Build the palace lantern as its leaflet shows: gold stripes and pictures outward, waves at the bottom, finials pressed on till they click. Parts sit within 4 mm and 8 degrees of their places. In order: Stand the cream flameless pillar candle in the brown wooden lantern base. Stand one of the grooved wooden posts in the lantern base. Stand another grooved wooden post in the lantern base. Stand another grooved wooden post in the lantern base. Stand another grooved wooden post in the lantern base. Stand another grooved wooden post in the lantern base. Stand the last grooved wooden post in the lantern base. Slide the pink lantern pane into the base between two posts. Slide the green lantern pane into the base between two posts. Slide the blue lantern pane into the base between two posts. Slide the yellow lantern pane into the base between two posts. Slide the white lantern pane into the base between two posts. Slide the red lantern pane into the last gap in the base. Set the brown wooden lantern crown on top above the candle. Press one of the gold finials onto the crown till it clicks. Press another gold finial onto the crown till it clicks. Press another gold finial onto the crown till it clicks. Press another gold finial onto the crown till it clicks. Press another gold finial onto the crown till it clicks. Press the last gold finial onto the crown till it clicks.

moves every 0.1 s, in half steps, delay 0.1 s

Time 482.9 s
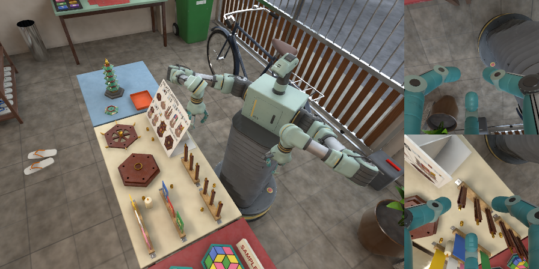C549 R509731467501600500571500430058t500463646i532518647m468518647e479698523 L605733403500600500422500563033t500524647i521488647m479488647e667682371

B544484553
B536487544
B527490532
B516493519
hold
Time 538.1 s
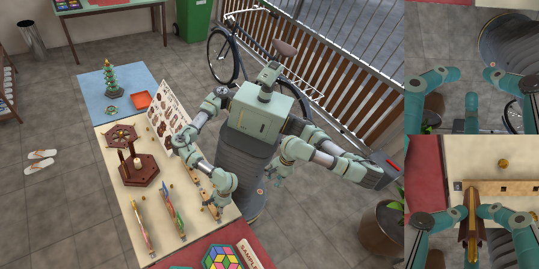C549 R544775374500600500503500600014t500486647i514507647m486508647e496720425 L604733389500600500412500547033t500524647i521488647m479488647e670682370

Rt500500499i497499500m499500500
Rt500510495i488493493m513492493
Rt500519488i477486482m525485482
Rt500526483i470482474m533481473
Ri471484476m531482474
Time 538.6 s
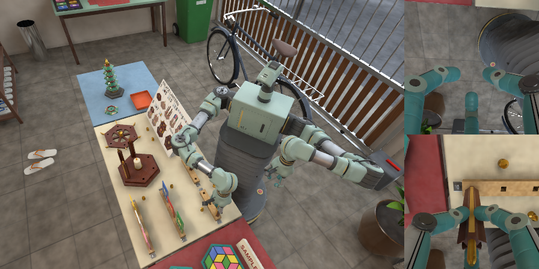C549 R544775374500600500503500600009t500489646i510506646m487507647e496720425 L604733389500600500412500547033t500524647i521488647m479488647e670682370

hold
Rt500524485
R499492503t500523485
R499466503500496500500
R498436505500492500500
R489414517498482501500
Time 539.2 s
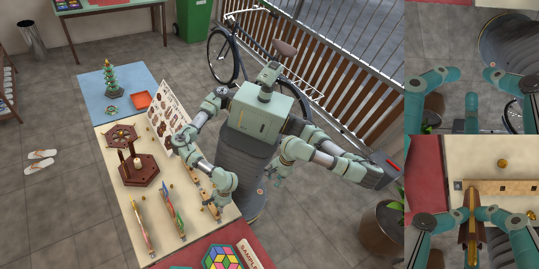C549 R544774374500600500502500600008t500490645i510506646m488507646e496719425 L604733389500600500412500547033t500524647i521488647m479488647e670682370

R479410529498470501500e476440515
R461412549500464500500e458442531
R446418561502462499500e446444544
R430428571502462499500e432448559
R421438574500462500500e430454569
